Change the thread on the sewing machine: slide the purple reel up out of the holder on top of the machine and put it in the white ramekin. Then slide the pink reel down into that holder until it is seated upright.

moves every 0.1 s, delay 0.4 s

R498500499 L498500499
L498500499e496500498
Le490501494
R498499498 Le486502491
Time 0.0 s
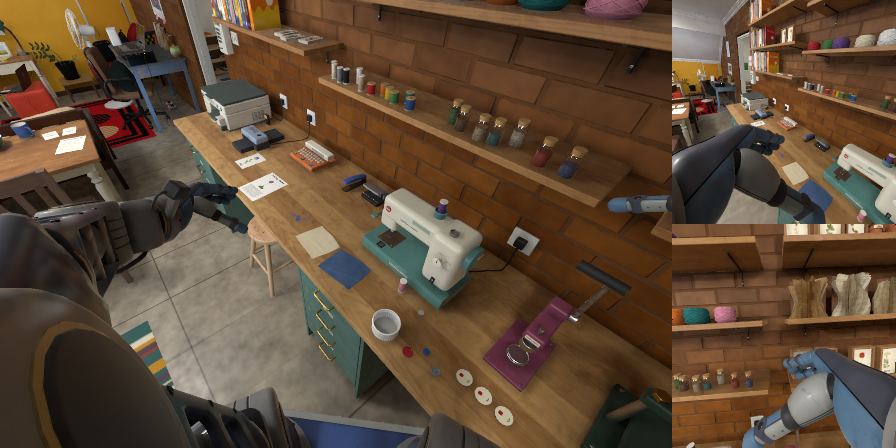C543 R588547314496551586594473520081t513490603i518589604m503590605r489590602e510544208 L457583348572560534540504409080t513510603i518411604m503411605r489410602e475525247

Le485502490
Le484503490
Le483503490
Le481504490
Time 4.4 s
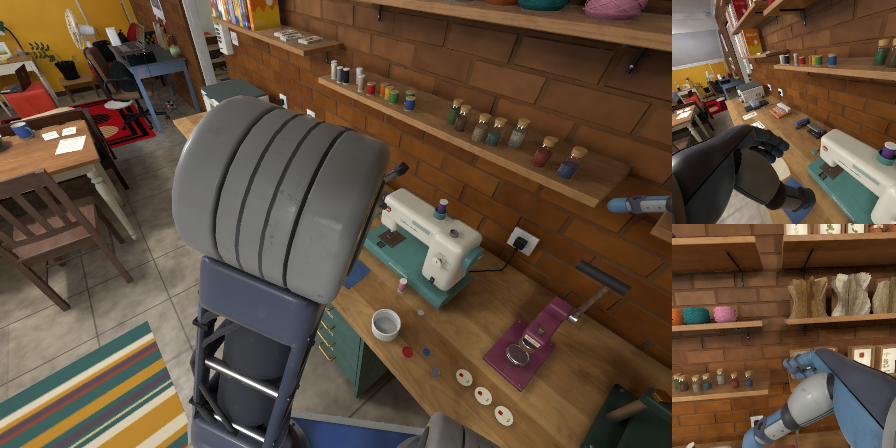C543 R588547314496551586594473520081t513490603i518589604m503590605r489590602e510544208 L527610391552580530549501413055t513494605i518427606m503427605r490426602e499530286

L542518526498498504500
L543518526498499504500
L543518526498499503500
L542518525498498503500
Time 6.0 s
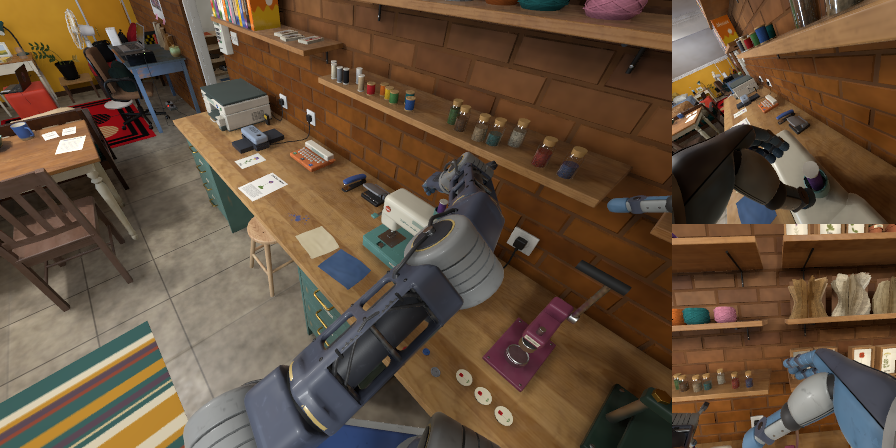C544 R588547314496551586594473520081t513490603i518589604m503590605r489590602e510544208 L578632422537590524555500416055t513494605i518427606m503427605r490426602e538578314

L497498498
hold
hold
L502506502t500497500i500503500m500505500r500505500
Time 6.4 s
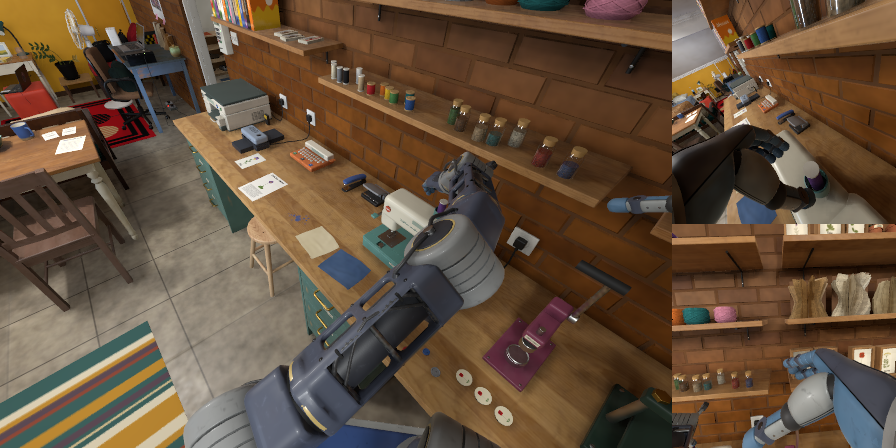C544 R588547314496551586594473520081t513490603i518589604m503590605r489590602e510544208 L577632422537590524555500416055t513494605i518427606m503427605r490426602e538577314

L505512506t500491500i500509500
L505517507500500499500i500505500m500505500r500505500
L504517505t500497500i500504500m500505500r500505500
L502517503m500501500r500505500
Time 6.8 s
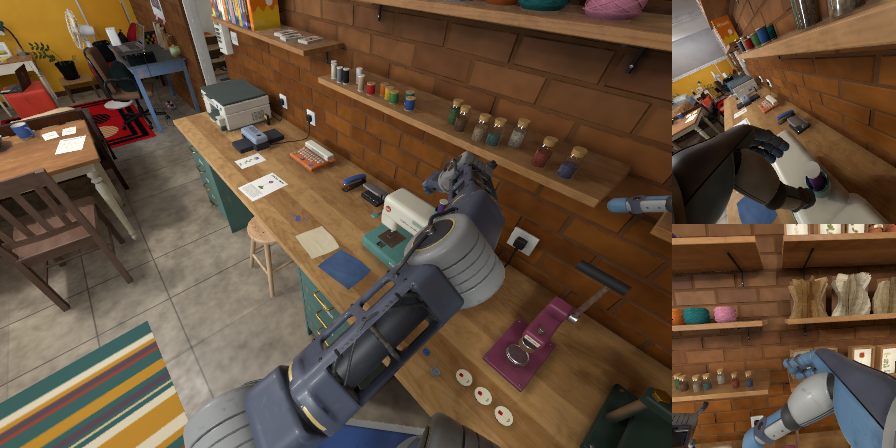C544 R588547314496551586594473520081t513490603i518589604m503590605r489590602e510544208 L578632423537590524554500416054t513494605i518428606m503428605r490427602e538578314

L501516501t500496499i500505499m500502499r500508500
L499515500t500496500i500506500m500505500r500504500
L499512499t500496500i500506500r500505500
Lt500496500i500505500m500505500r500505500
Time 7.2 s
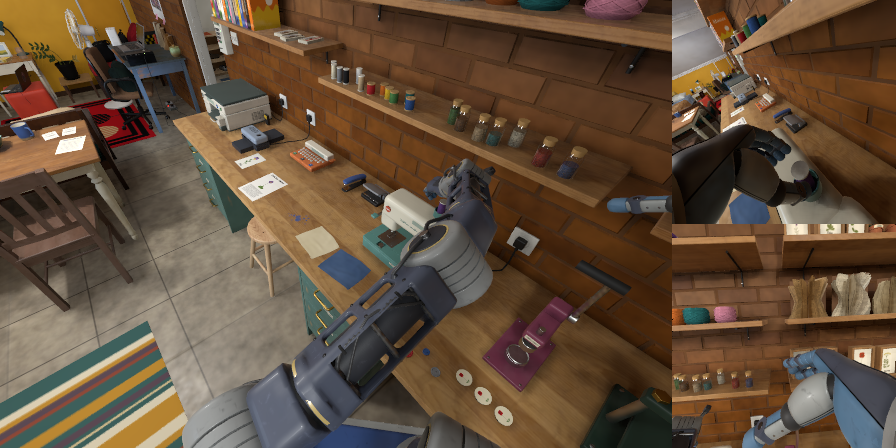C544 R588547314496551586594473520081t513490603i518589604m503590605r489590602e510544208 L580640426537590524555500416041t513488605i518434606m504434605r490434602e539585318

L498502498t500495500i500506500m500505500r500505500
Li500506500m500505500r500505500
Lt500496500i500506500m500505500r500505500
Lt500495500i500506500m500505500r500505500
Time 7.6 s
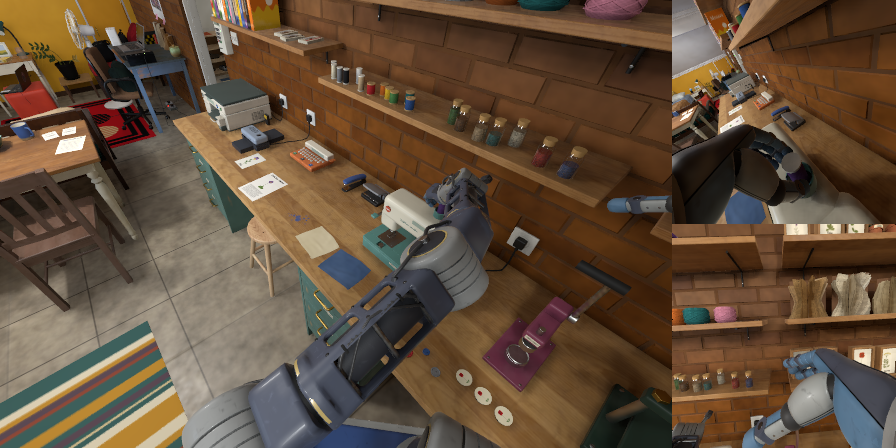C544 R588547314496551586594473520081t513490603i518589604m503590605r489590602e510544208 L581645426537590524554500416031t513483605i518441606m504439605r490441602e539588319

Lt499500500i500501500m500505500r500505500
Lm500505500r500505500
Lm500505500r500505500
Lm500505500r500505500
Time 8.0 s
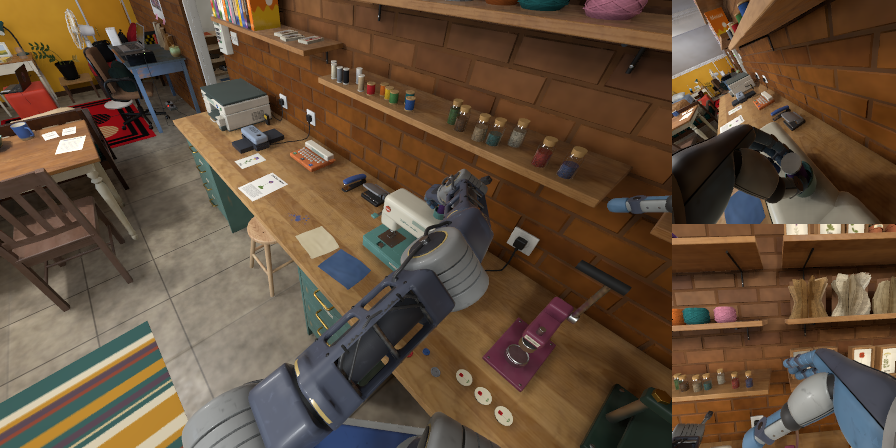C544 R588547314496551586594473520081t513490603i518589604m503590605r489590602e510544208 L581645426537590524554500416021t513479605i518446606m504445605r490447602e539588319

Lt501495499i500504499m500501499r500503500
Lt501488498i500506498m500501499
hold
Lt501488497i500507498m500502499
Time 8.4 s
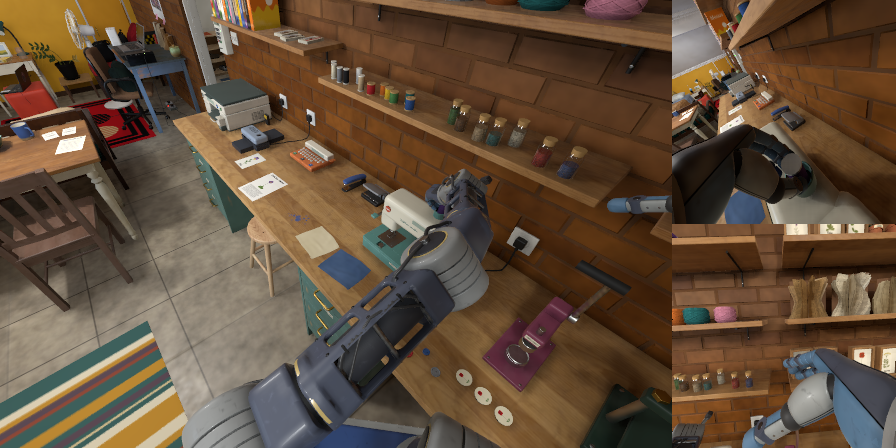C544 R588547314496551586594473520081t513490603i518589604m503590605r489590602e510544208 L581645426537590524555500416020t512481605i518446606m504450606r490453602e539588319

Lt501487496i499509497m500504498e503512500
Le506516499
Lt501488497
L498497499e503513501
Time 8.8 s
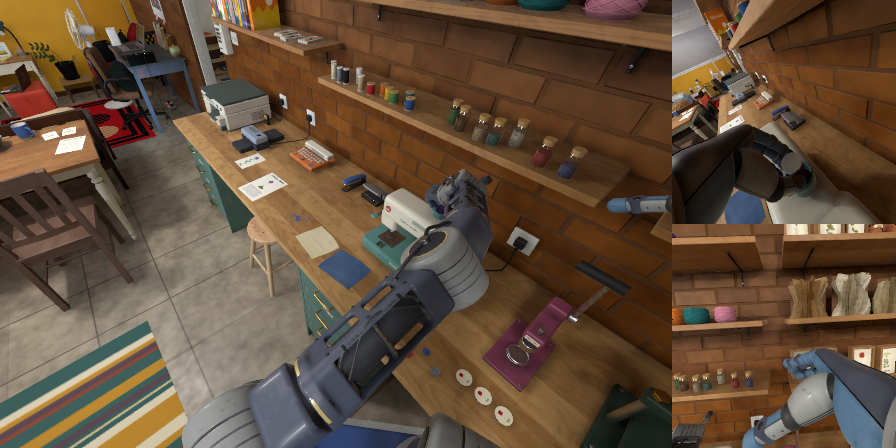C544 R588547314496551586594473520081t513490603i518589604m503590605r489590602e510544208 L581645426537590524555500416017t513478605i518447606m503449605r490454602e539588319

L498490499
L499482497
L497475497
L494476494
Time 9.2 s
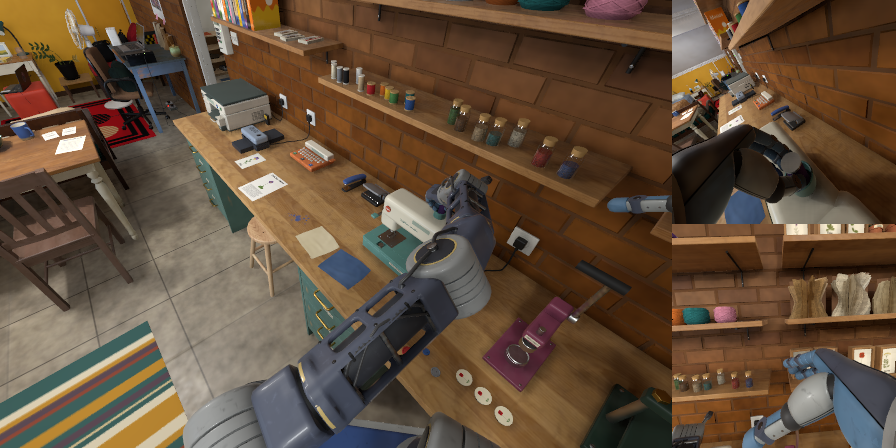C544 R588547314496551586594473520081t513490603i518589604m503590605r489590602e510544208 L580645426537590524555500416017t513478604i517447605m503450605r490454602e542592317

L487487484501499500500
L479501473500498500500
L473512465500498501500t500487497
L469519462500498501500t500485496i500510497
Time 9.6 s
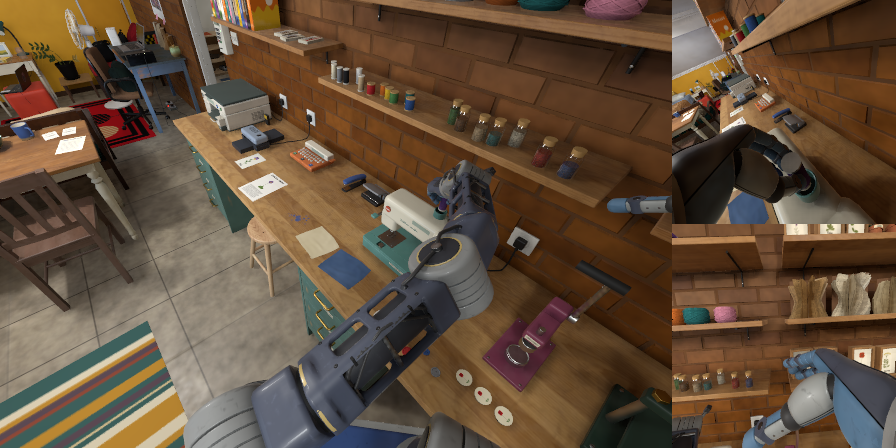C544 R588547314496551586594473520081t513490603i518589604m503590605r489590602e510544208 L580636425537590524554500416017t513478604i517447605m503450605r490454602e541587316

L471524461499498501500t501484495i500511496m500504498
L472527463499497501500t501483495m500505498
L474531464t502483495
L475533465500497500500
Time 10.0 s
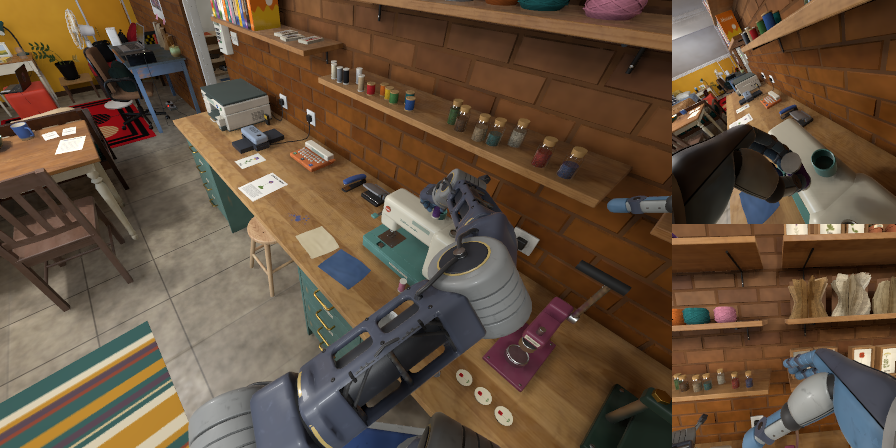C544 R588547314496551586594473520081t513490603i518589604m503590605r489590602e510544208 L570640412536590525557500418016t512478604i518447605m503449605r490454602e545576301

L477535467
L478536468499498501500
L479538469499498501500
L479539469499498501500t502486496i499510497
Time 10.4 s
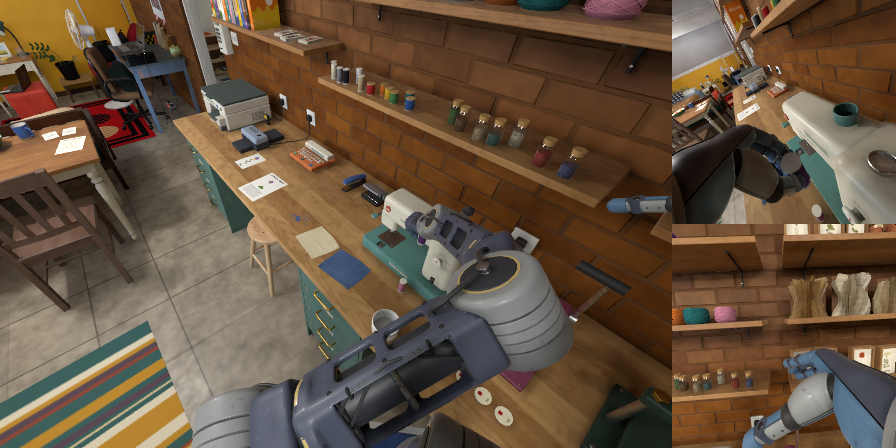C544 R588547314496551586594473520081t513490603i518589604m503590605r489590602e510544208 L559653397535590526560500420016t512477604i518448605m503449605r490454602e546572291

L480539470500498500500t502489497i499509498m501504499
L480539470500497500500
L480540471
L482540472499498500500
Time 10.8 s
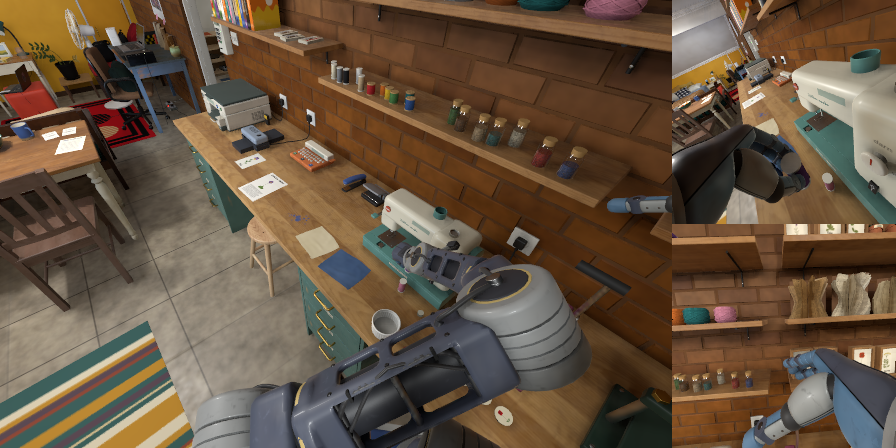C543 R588547314496551586594473520081t513490603i518589604m503590605r489590602e510544208 L551670383533591526562500421016t512477604i518448605m503449605r490454602e548574288

L485539478499498500500
L490537484500498501500e508528508
L494530492
L497520497500499500500e502516510
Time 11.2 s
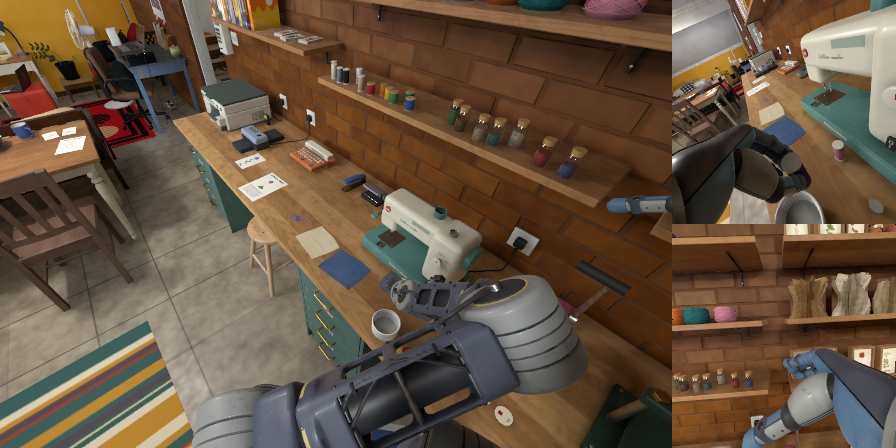C543 R588547314496551586594473520081t513490603i518589604m503590605r489590602e510544208 L543687371532591527564500423016t512478604i518447606m504450605r490454602e550580290

L499510498e500508507
Le500504503
L499499499
hold
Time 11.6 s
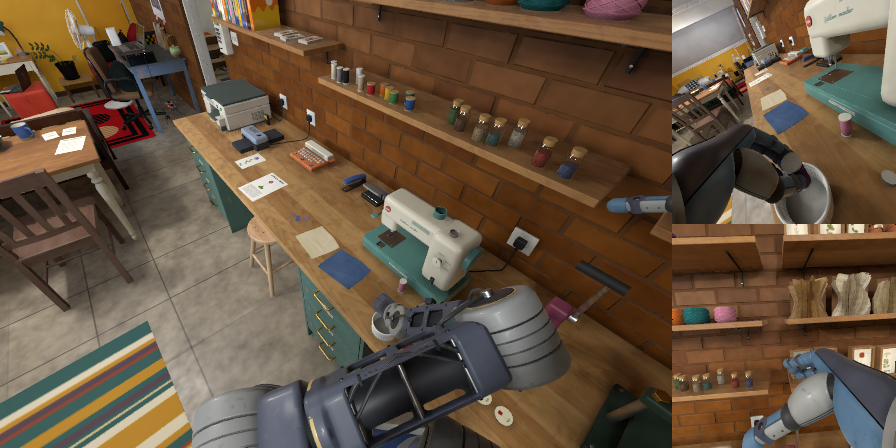C543 R588547314496551586594473520081t513490603i518589604m503590605r489590602e510544208 L540700367531591527566500425016t512478604i518448606m504450605r490454602e552588294

L498501499
L498509499
L497518500
L496523500
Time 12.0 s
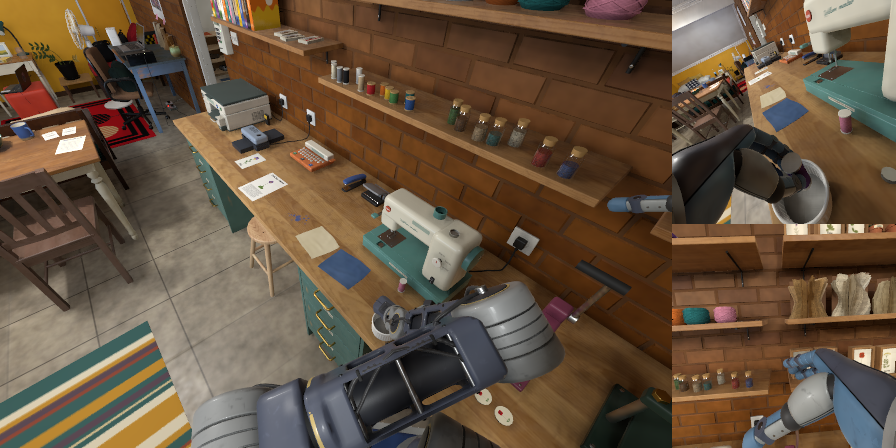C543 R588547314496551586594473520081t513490603i518589604m503590605r489590602e510544208 L541700367531591527566500425016t512478604i518448606m504450605r490454602e552588295

L497523499
L498518499
L498512499t501491498i499507498m500502499
L498506499t500497499i500502499m500501499
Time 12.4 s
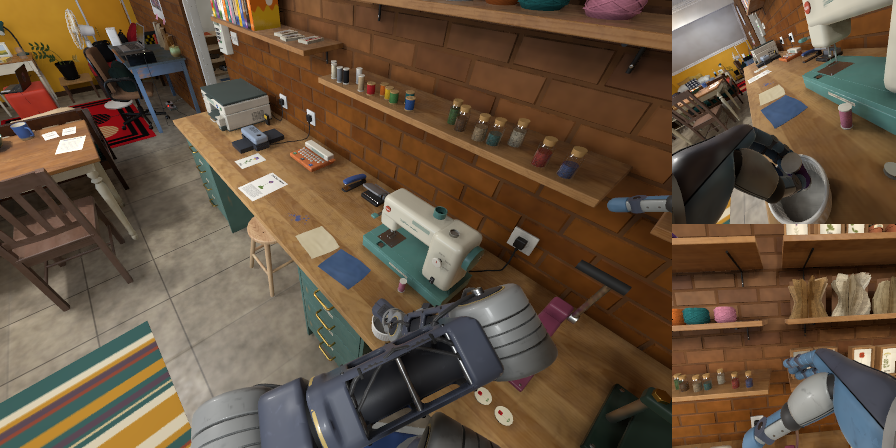C543 R588547314496551586594473520081t513490603i518589604m503590605r489590602e510544208 L540707367531591527566500425016t512478604i518448606m504450605r490454602e553594297

Lt500501500i500499500m500499500r500499500
Lt500503500i500497500m500497500r500496500
Lt500505500i500495500m500495500r500494500
Lt500508500i500489499m500489500r500487500
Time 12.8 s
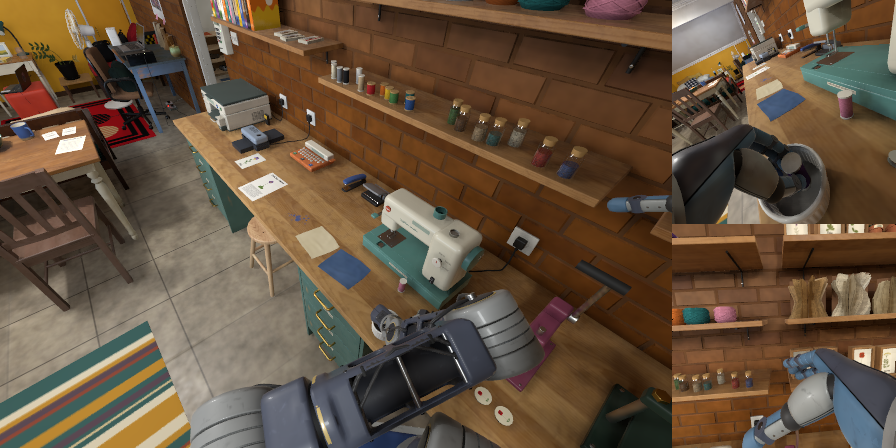C544 R588547314496551586594473520081t513490603i518589604m503590605r489590602e510544208 L540713367531591527566500425017t512478604i518447606m504449605r490454602e553599299

Lt501504500i500493499
Lt501500500m500494500r500490500
Lr500494500
Lr500495500
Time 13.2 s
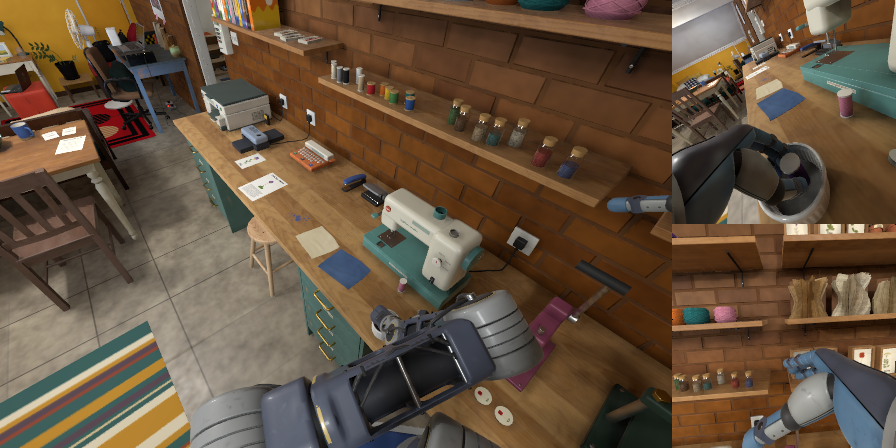C543 R588547314496551586594473520081t513490603i518589604m503590605r489590602e510544208 L540713367531591527566500425028t512483604i518441606m503444605r490448602e553599299

Lr500496500
hold
hold
Lr499498500
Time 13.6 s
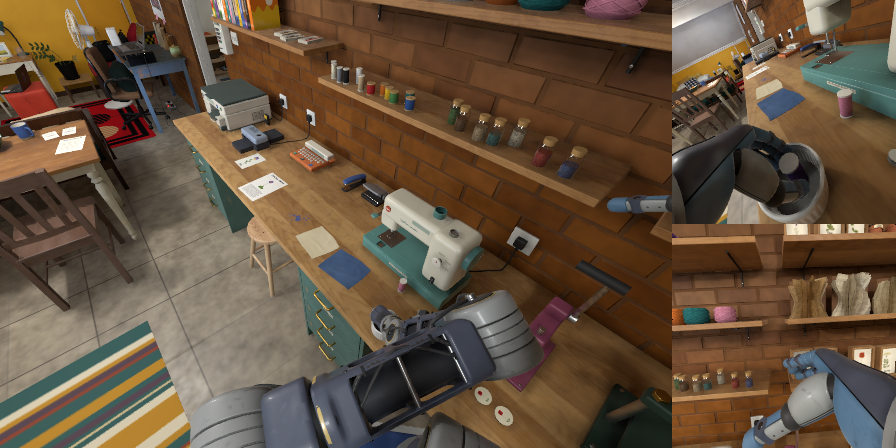C543 R588547314496551586594473520081t513490603i518589604m503590605r489590602e510544208 L540713367531591527566500425033t513484604i518437605m503438605r490439602e553599299

hold
L499501500
hold
hold
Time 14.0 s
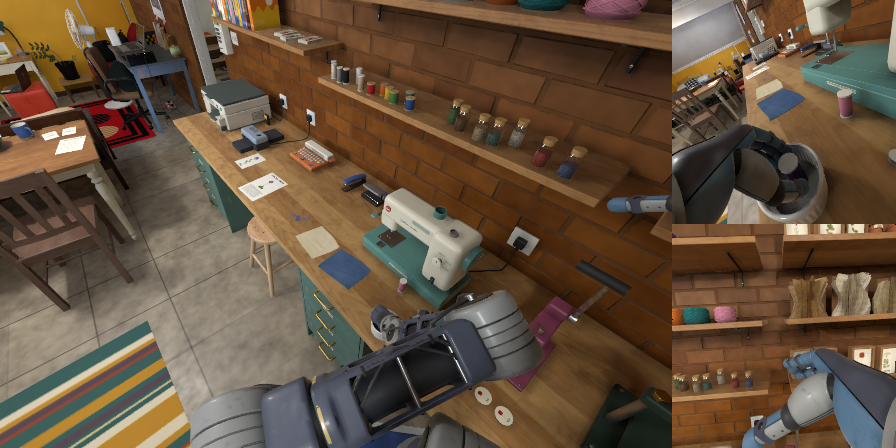C543 R588547314496551586594473520081t513490603i518589604m503590605r489590602e510544208 L540713367531591527566500425033t513483604i518437605m503438605r490437602e553599299

hold
L498492499
L498482499t500506500i500494500m500494500r499493500
L500471503t500511500i500490500m500489500r500489500
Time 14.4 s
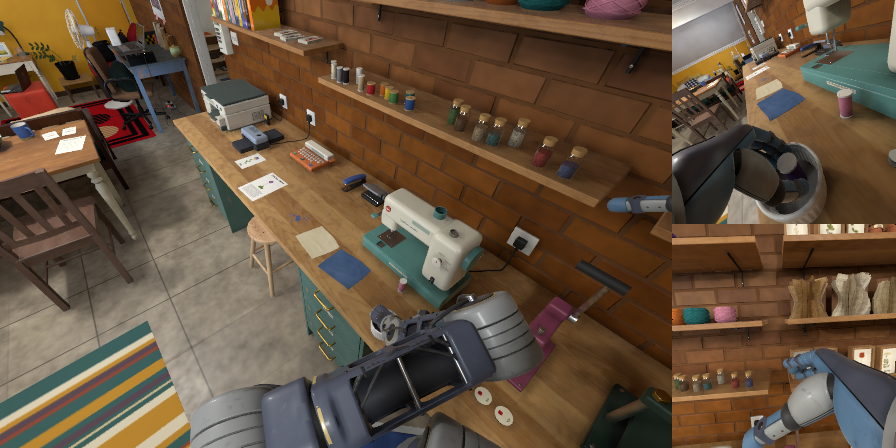C543 R588547314496551586594473520081t513490603i518589604m503590605r489590602e510544208 L540713367531591527566500425033t513483604i518437605m503438605r489437602e553599299

L503468508500501499500r500492500
L508476522500504499500r501496500
L513488535500508499500
L516496542501509499500
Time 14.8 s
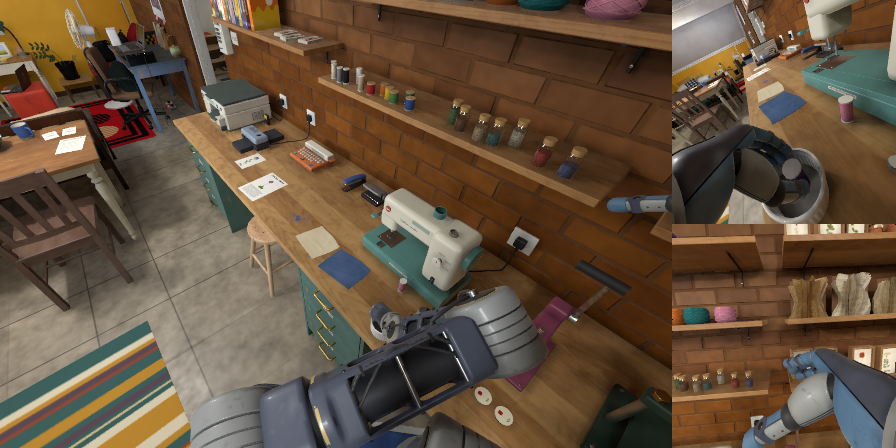C544 R588547314496551586594473520081t513490603i518589604m503590605r489590602e510544208 L540706368531591527566500425043t513488604i518432605m503432605r489430602e552593298

L516500543501508499500
L514502539501507499500
L512501533501506499500
L509501523501504499500
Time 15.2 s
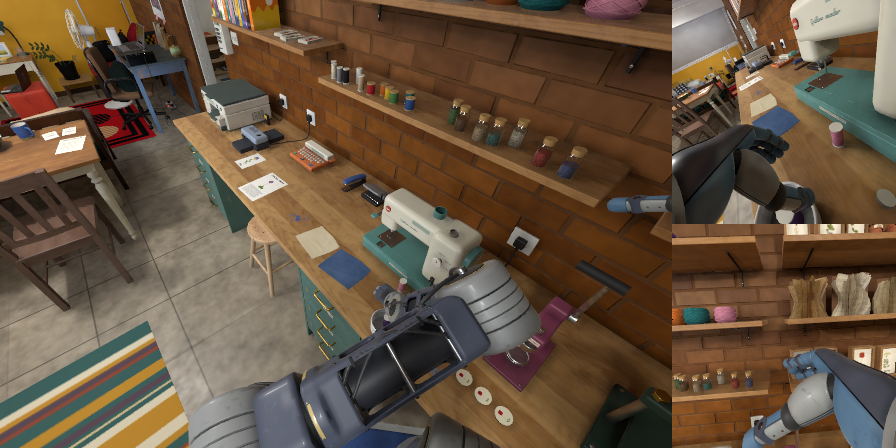C543 R588547314496551586594473520081t513490603i518589604m503590605r489590602e510544208 L545700381534591525559500419054t513494604i518428605m503427605r490426602e547588306

L505500515500503499500
L502500507
hold
hold
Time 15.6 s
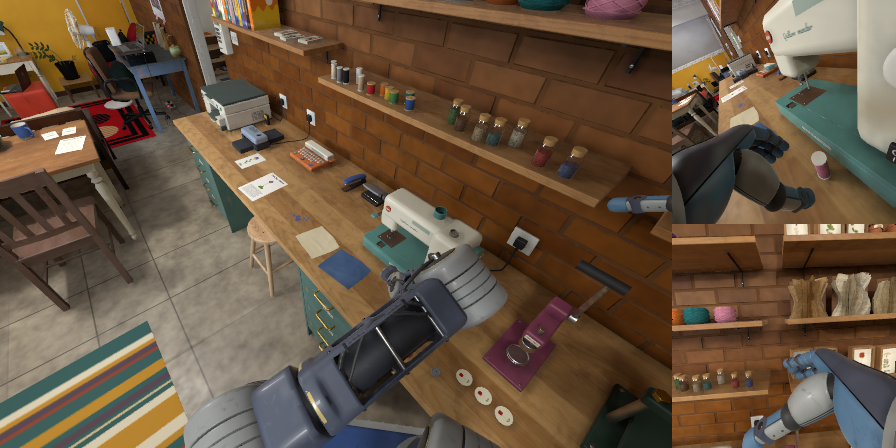C544 R588547314496551586594473520081t513490603i518589604m503590605r489590602e510544208 L551700396537590522552500414054t513494604i518428605m503427605r490426602e544593315

hold
L503506503t500495500i500505500m500505500r500505500
L507513507t500494500i500506500
L508517508t500494500i500506500m500505500r500505500
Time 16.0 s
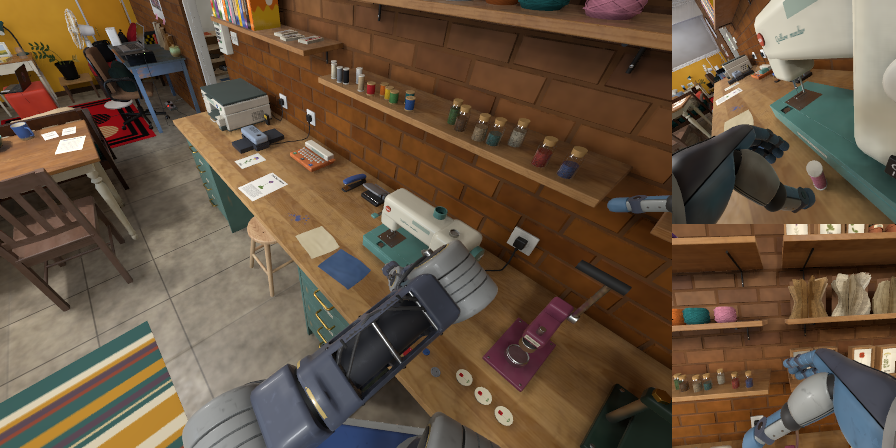C544 R588547314496551586594473520081t513490603i518589604m503590605r489590602e510544208 L552700398538590522550500414054t513494604i518428605m503427605r490426602e542593316

L507518507501500500500t500495500i500505500m500505500r500505500
L504519505t500499500i500501500m500501500r500504500
L502518502t500494500i500503500m500502500r500506500
L500515500t500496500i500504500m500505500r500505500
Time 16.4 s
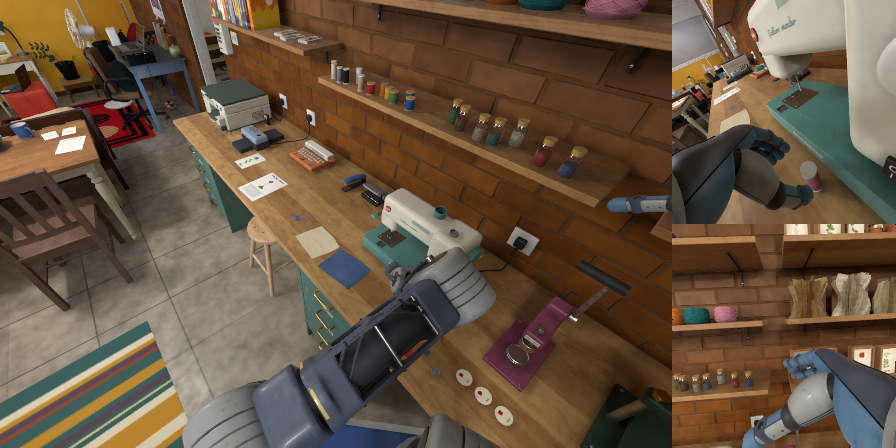C544 R588547314496551586594473520081t513490603i518589604m503590605r489590602e510544208 L555705401538590522551500414044t513489604i518433605m503432605r490431602e544599317

L499512499t500496500r500505500
L498507499t500496500i500504500m500505500r500505500
Lt500496500i500504500m500505500r500505500
Lt500496500i500504500m500505500r500505500
